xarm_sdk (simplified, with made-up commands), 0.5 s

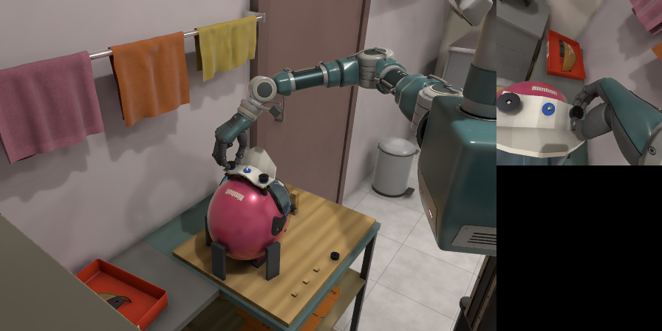R 534 -326 1082, 1 0 -100, 77 63 1, 18, tips 14 32 123, 24 64 125, 6 66 125, -10 43 56, -22 42 51. Base. Camera 330 646 1639, 14 -86 -50, -99 -16 0
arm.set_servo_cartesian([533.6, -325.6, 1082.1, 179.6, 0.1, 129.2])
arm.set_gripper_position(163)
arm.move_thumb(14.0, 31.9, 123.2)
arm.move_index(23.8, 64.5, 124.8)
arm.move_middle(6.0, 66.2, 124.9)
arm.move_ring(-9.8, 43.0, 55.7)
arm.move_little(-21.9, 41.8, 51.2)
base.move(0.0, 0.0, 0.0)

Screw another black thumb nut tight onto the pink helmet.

arm.set_servo_cartesian([534.1, -324.3, 1083.5, 179.4, 0.1, 108.6])
arm.set_gripper_position(33)
arm.move_thumb(18.0, 56.0, 114.2)
arm.move_index(21.7, 52.9, 120.9)
arm.move_middle(5.5, 54.5, 120.4)
arm.move_ring(-9.9, 43.2, 55.6)
arm.move_little(-21.4, 41.6, 51.5)
base.move(0.1, 0.0, 0.0)
